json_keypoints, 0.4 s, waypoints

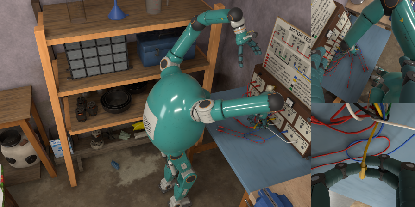R 431 -229 101, -2 -5 -100, 55 -84 3, 4, tips 0 -12 129, 12 9 131, -12 10 131. L 284 -175 612, 26 -46 -85, -93 -34 -11, 126, tips 0 75 145, 12 -74 147, -12 -74 147. Base. Camera -621 -1097 1350, 29 70 -66, 92 -38 0
{"right": {"points": [433.7, -223.1, 220.8, 424.4, -219.0, 100.6, 437.7, -239.2, 101.4], "thumb": [0.0, -11.6, 128.6], "index": [11.5, 9.3, 130.6], "middle": [-11.5, 10.0, 130.7]}, "left": {"points": [252.3, -120.3, 713.7, 215.6, -199.6, 603.7, 352.2, -150.2, 619.5], "thumb": [0.0, 75.1, 145.4], "index": [11.5, -74.1, 146.5], "middle": [-11.5, -74.1, 146.5]}, "base": [0.0, 0.0, 0.000]}

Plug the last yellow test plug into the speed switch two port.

{"right": {"points": [434.3, -269.6, 220.2, 420.4, -282.7, 101.4, 439.8, -287.5, 101.3], "thumb": [0.0, 2.3, 119.3], "index": [11.5, -3.8, 122.8], "middle": [-11.5, -3.8, 122.8]}, "left": {"points": [251.9, -119.6, 713.9, 215.2, -198.9, 603.9, 351.8, -149.5, 619.7]}, "base": [-0.1, 0.1, 0.000]}
